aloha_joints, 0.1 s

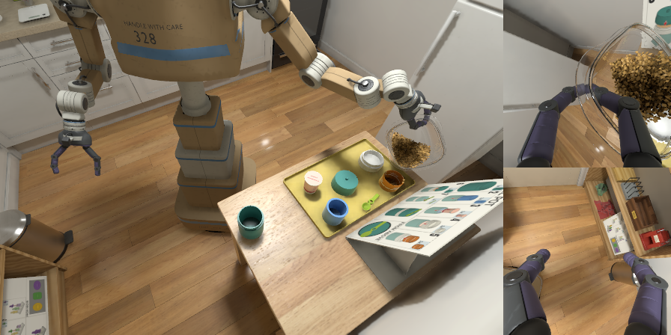R joints -15 20 -7 125 3 -72 88, 379 -338 137, 61 -13 -78, 19 -93 31, 106, tips 0 -62 146, 0 61 147. L joints -2 37 42 80 41 -71 54, 156 852 226, -12 75 -65, 68 -41 -61, 0, tips 0 6 144, 0 -6 146. Torso joints 582. Base. Camera 797 317 805, -57 -6 -82, -8 100 -2
[-0.041, 0.654, 0.738, 1.392, 0.714, -1.246, 0.942, 0.00, 0.000, 0.006, 0.144, 0.000, -0.006, 0.146, -0.255, 0.352, -0.121, 2.177, 0.046, -1.255, 1.537, 0.84, 0.000, -0.062, 0.146, 0.000, 0.061, 0.147, 0.582, 0.000, 0.000, 0.000]

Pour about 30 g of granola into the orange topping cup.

[0.023, 0.611, 0.922, 1.426, 0.601, -1.262, 0.895, 0.00, 0.000, -0.023, 0.125, 0.000, 0.037, 0.112, -0.254, 0.352, -0.121, 2.176, 0.045, -1.255, 1.537, 0.84, 0.000, -0.061, 0.146, 0.000, 0.061, 0.147, 0.582, 0.000, 0.000, 0.000]
